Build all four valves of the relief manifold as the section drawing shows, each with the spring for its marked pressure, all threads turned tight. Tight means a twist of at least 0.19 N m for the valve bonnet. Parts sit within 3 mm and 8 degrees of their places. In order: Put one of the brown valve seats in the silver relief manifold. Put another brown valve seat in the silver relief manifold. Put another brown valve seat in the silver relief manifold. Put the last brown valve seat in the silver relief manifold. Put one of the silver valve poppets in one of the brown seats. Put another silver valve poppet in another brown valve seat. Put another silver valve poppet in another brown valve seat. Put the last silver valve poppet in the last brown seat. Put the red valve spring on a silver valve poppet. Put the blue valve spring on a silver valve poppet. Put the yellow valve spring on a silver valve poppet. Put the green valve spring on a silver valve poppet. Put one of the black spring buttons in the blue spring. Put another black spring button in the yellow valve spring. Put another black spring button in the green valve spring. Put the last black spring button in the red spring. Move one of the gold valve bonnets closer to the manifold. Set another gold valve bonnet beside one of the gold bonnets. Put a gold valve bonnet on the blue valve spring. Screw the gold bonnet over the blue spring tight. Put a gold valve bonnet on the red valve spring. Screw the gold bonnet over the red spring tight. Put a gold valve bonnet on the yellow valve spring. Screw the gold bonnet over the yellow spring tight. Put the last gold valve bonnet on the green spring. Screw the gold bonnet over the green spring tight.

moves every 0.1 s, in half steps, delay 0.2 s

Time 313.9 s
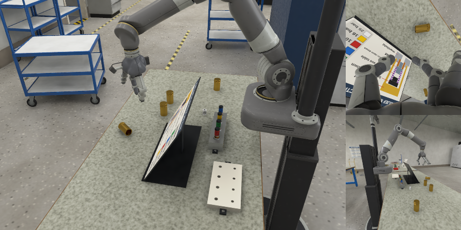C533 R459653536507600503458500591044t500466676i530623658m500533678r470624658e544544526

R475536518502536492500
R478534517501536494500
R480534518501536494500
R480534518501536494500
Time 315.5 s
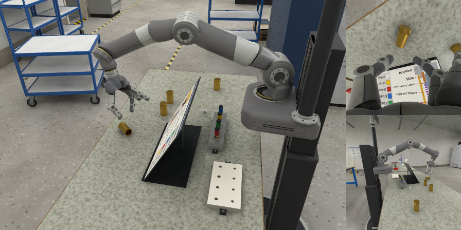C533 R438686552524595479566500575051t500462676i530624657m500536678r470625657e510584536

R481536517493522496500
R488526512497512498500
R492514505497504501500
R496508502
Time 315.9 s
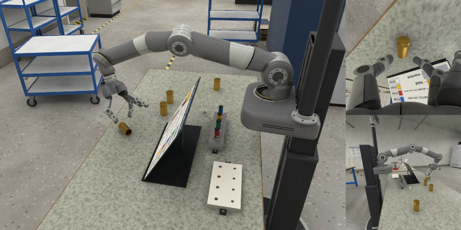C533 R433694556524592470579499561051t500462676i530624657m500536678r470625657e505599543

R498504503
R499502502
hold
hold
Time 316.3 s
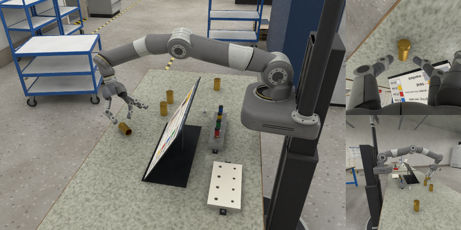C533 R433696556523592469580500560051t500462676i530624657m500536678r470625657e505602545

R501522498
R501542498
R501544498498500499500
R500532500
R502524501
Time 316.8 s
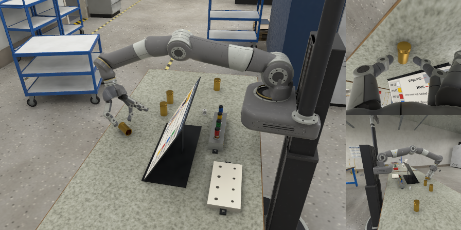C533 R433701556523592469580500560051t500462676i530624657m500536678r470625657e504605545

R500518500
R500514500
R500508500
R500504500
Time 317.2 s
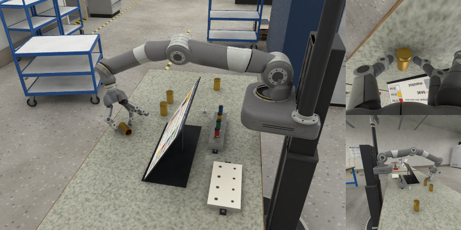C533 R433707556524592468580500560051t500462676i530624657m500536678r470625657e504609546

hold
hold
hold
Rt500504500m500496500
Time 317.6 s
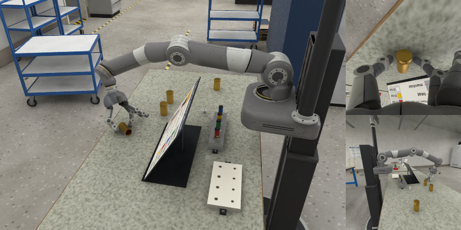C533 R433708556524592468580500560051t500462676i530624657m500536678r470625657e503610546

Rt500505500
Rm500495500
Rt500505500m500496500
Rt500505500m500496500
Rm500501500
Rt500504500m500501500
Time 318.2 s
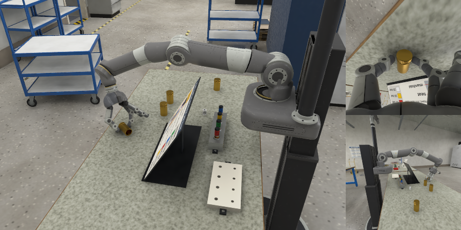C533 R433708556524592468580500560042t500466676i530624657m500532678r470625657e503610546

R500500500t500504500
Rt500504500
Rt500504500
Rt500502499m500495499
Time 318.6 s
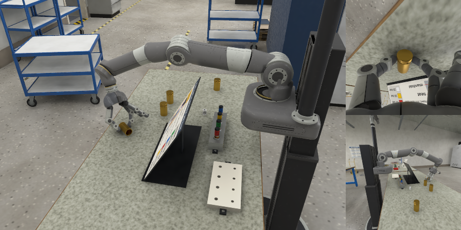C533 R433708556524592468580500560038t500470676i530624657m500532678r470625657e503610546

Rt500507498i500494505m500486497r500497503
Rt500512496i500493506m500478494r500493506
Rt500513495i500493506m500478493r500492507
Rt500515495i500492506m500478493r500492506
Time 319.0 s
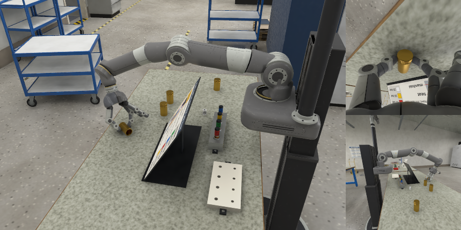C533 R433708556523592468580500560035t500473676i530624658m500531678r470624657e503610546

Ri500492506r500492506
Ri500492506r500492506
Ri500492505r500492505
Ri500492505r500492505
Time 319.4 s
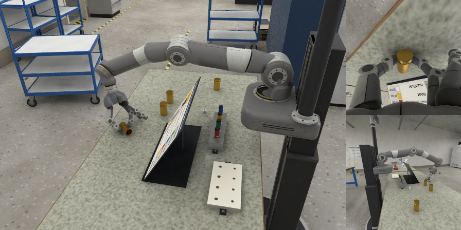C533 R433708556524592468580500560033t500473675i530614665m500530678r470614665e503610546

Ri500492505r500495503
Ri500492505r500494503
hold
hold
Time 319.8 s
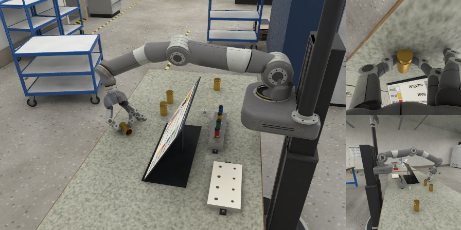C533 R433708556524592468580500560033t500473675i530605672m500530678r470606671e503610546

Ri500499500r500495502
Rr500495502
hold
Ri500497501r500496502
hold
Ri500496502
